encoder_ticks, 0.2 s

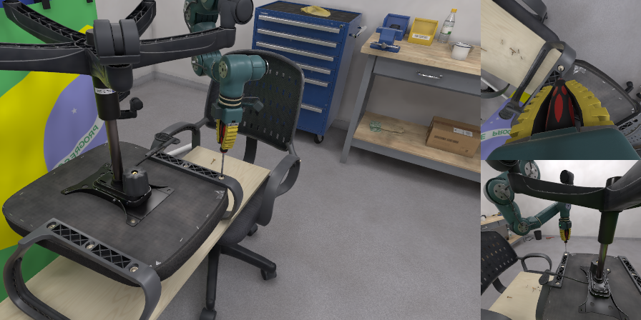R joints 33 -60 64 106 -3 -114 95, 117 -160 890, -7 -1 -100, 78 -63 -4, 15. Torso joints 322. Base. Camera 529 -955 1425, -34 76 -55, 89 45 7
2421,1367,2781,3257,2014,756,3127,15,322,0,0,2048

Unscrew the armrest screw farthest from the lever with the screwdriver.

2407,1346,2764,3279,1996,795,2802,4,322,0,0,2048
